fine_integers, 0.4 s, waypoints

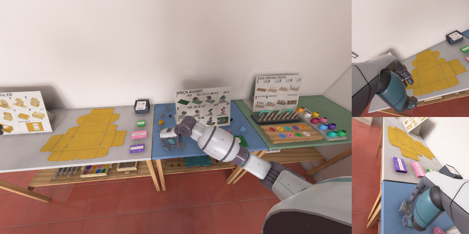R 613 -121 31, 0 0 -100, 72 69 0, 24, tips 21 27 153, 22 89 155, 9 54 93. L 589 478 393, 1 0 -100, -100 0 -1, 36, tips 21 -30 154, 30 -86 154, 5 -87 154. Base. Camera 169 -27 712, 69 -23 -69, -32 -95 0
61317,-12073,3147,-12312,-28865,-7,2426,2137,2698,15306,2224,8929,15473,880,5398,9268,58923,47804,39342,-22220,22148,-131,3566,2068,-3023,15364,2986,-8600,15426,539,-8658,15418,0,0,0

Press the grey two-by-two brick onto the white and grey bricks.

61337,-11973,2672,-12332,-28876,-25,0,2140,3367,15311,2299,8149,15483,877,5402,9350,58887,47795,39378,-22219,22148,-132,3565,2084,-3016,15367,2990,-8677,15431,542,-8662,15414,5,-12,0
